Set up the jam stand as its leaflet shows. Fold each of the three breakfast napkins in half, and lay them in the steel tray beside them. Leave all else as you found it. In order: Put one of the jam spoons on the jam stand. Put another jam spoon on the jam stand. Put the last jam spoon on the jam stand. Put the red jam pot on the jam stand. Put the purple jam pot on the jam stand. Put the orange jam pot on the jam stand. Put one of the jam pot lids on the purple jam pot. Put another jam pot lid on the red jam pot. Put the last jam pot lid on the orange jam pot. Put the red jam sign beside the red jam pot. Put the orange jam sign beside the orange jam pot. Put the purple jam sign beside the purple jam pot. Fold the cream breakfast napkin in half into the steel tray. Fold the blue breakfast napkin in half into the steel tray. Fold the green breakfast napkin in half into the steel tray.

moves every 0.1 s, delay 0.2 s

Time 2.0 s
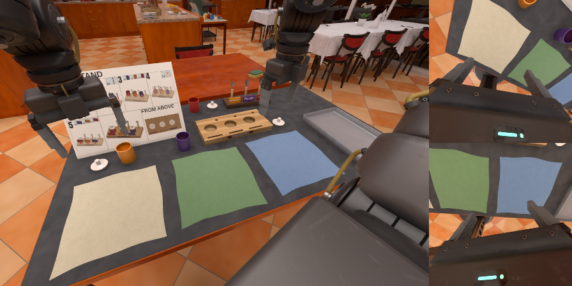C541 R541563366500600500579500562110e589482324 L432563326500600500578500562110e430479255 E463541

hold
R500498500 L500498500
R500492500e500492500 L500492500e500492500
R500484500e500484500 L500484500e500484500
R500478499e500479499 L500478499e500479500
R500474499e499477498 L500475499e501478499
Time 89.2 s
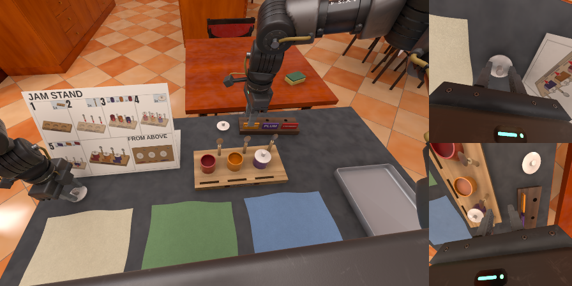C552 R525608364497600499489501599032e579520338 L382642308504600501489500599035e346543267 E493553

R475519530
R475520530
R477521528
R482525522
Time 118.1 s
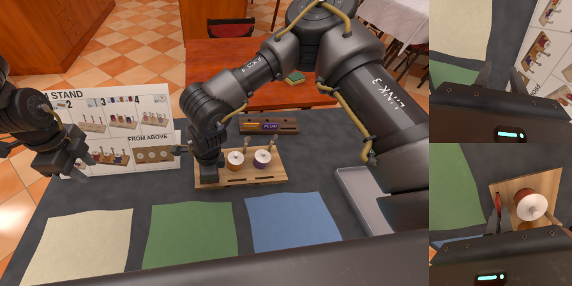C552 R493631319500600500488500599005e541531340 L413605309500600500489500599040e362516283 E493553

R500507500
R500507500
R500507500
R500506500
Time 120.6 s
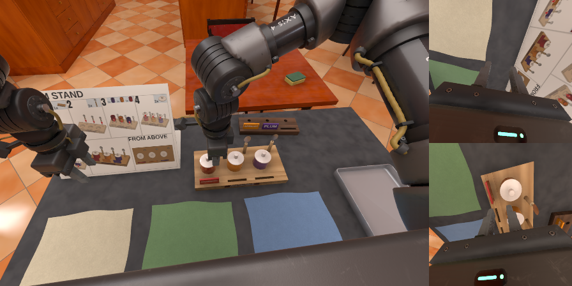C552 R499612328500600500488500599026e553516338 L413605309500600500489500599040e362516283 E493553

R528497541500504500500
R528500541500504500500
R529502541501504499500e517502499
R528505541501504499500e513503499
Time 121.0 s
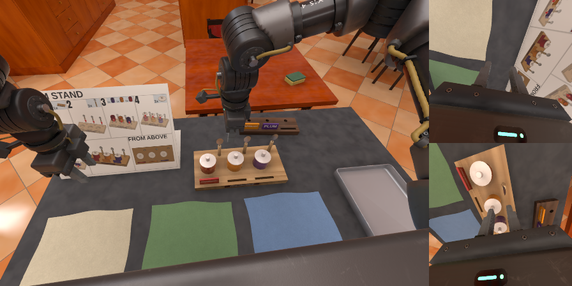C552 R510608346499600500493500600026e567515338 L413605309500600500489500599040e362516283 E493553

R527509539500503500500e510507501
R526516538
R524521537501501500500
R522525532
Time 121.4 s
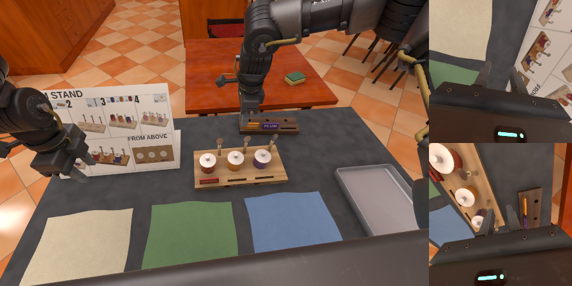C552 R523610364500600499498501600026e574517338 L413605309500600500489500599040e362515283 E493553

R518526527
R512528517
R506529509
R502527504
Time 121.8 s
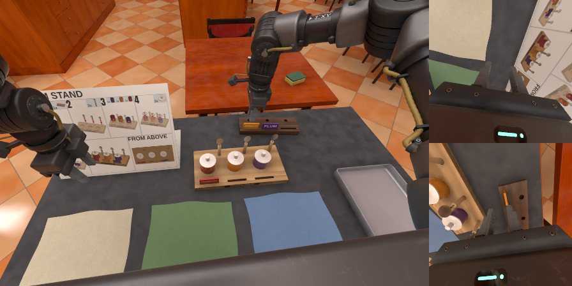C552 R532620378500600499499501600026e574525341 L413605309500600500489500599040e362516283 E493553

R500524501
R499519499
R499513499
R500506500
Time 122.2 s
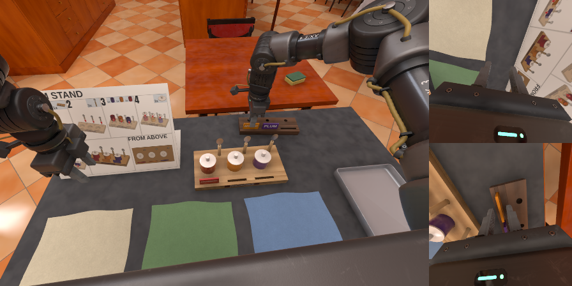C552 R534632381500600500499500600026e573534343 L413605309500600500489500599040e362515283 E493553

hold
hold
R500500499500500500496
hold
R500500500
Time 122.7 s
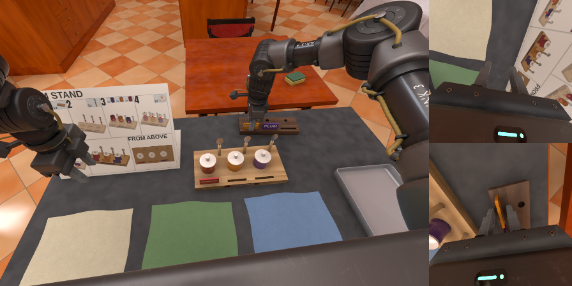C552 R534636381500600500499500600026e573537343 L413605309500600500489500599040e362516283 E493553

R500500500500500500496
hold
R500500500500500500496
hold
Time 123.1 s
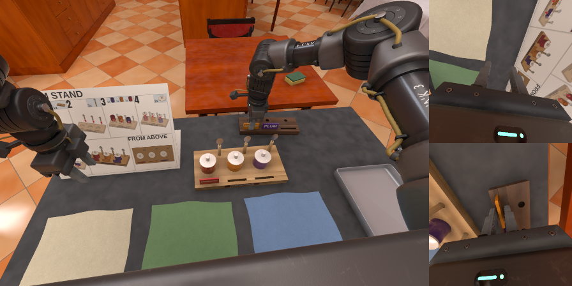C552 R534636381500600500499500600018e573537343 L413605309500600500489500599040e362516283 E493553

R500500500500500500496
hold
R500499500500500500497
hold
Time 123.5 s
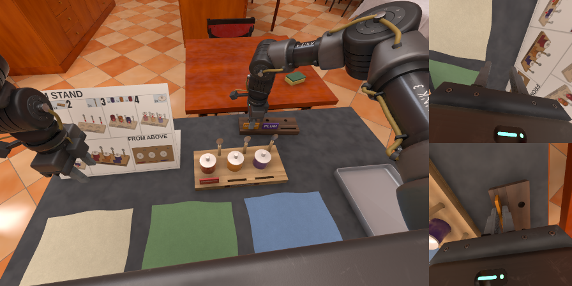C552 R534636381500600500499500600010e573537343 L413605309500600500489500599040e362516283 E493553

R500500500500500500497
hold
hold
R500499500500500500505
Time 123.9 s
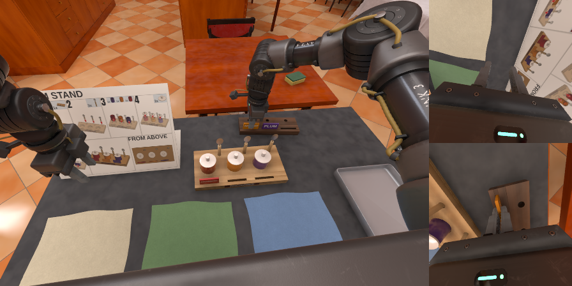C552 R534636381500600500499500600005e573537343 L413605309500600500489500599040e362516283 E493553

hold
hold
R500500499
hold
R500500500
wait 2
R500492500
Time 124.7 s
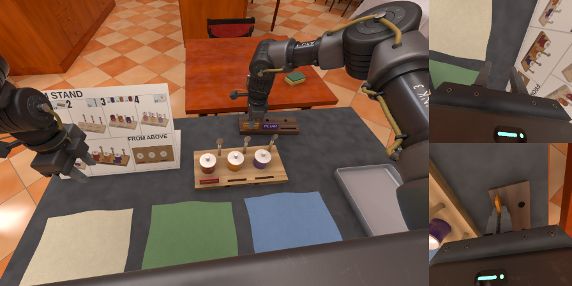C552 R534636381500600500499500600005e573537343 L413605309500600500489500599040e362516283 E493553

R500483500e500486498
R500475500e501479496
R500468499
R500462498
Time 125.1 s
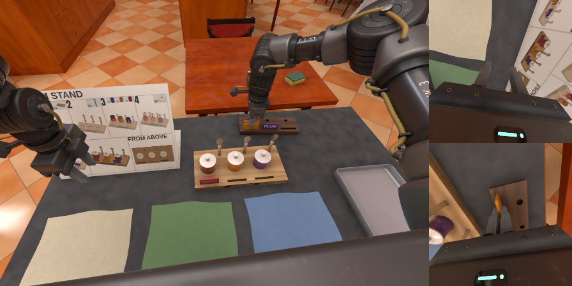C552 R533631381500600500499500600005e573534342 L413605309500600500489500599040e362516283 E493553

R499459496
R497463489
R494468481
R491474472
